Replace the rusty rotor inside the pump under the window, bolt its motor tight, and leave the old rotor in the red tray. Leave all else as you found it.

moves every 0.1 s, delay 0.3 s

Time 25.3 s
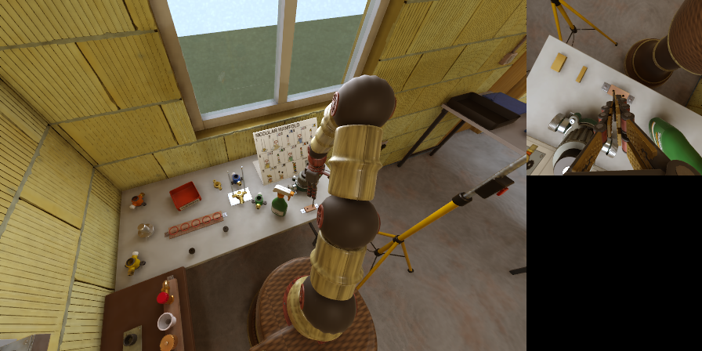C552 R563706382509598483437492423004e549552335

R508471526506516501500
R511485537507522502500
R512494542509525502500
R512499541509525503500
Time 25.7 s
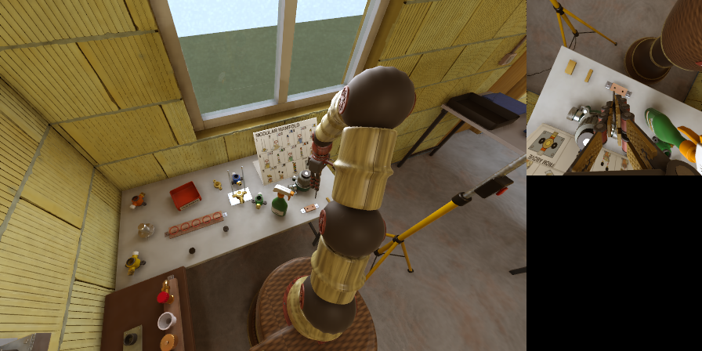C551 R564690386507599486431494428004e548544326

R510501536509523503500
R506505523506516502500
R502509511504508501500
R499508503
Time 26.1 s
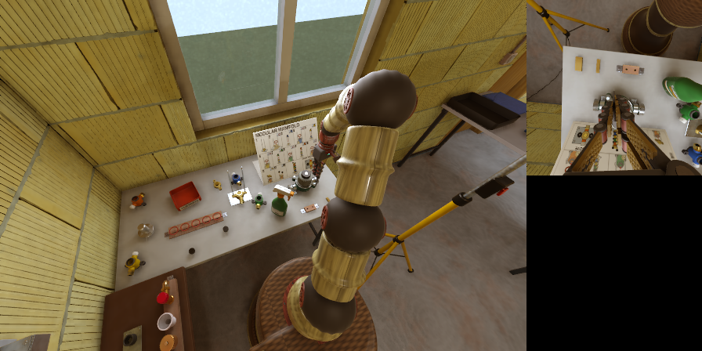C552 R569688402500600495411498454004e552547328

R499504500
hold
hold
hold
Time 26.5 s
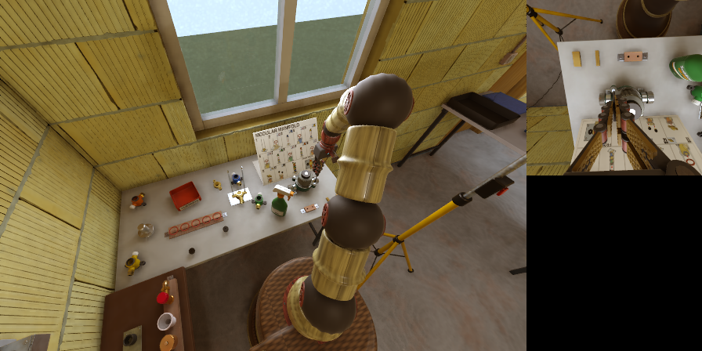C552 R570692407499600500407498465004e554550332

R500500498500504499500
R501502497500507499500
R500503497500506499500
R500502498
R499501499500497499500
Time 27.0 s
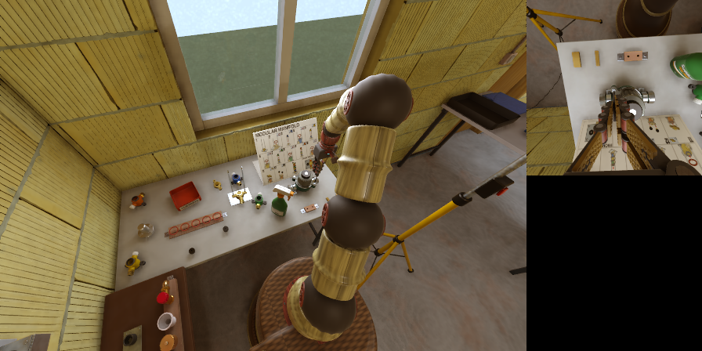C552 R570693407499600500405499468004e554551332

R499500499500494500500
R499500498500492500500
R499500498500492500500
R499500498500494500500
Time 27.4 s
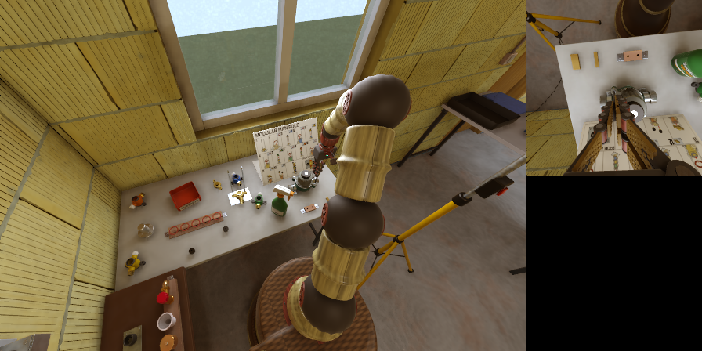C552 R570694407500600499406500467004e554551333

hold
hold
hold
R499498498500492499500
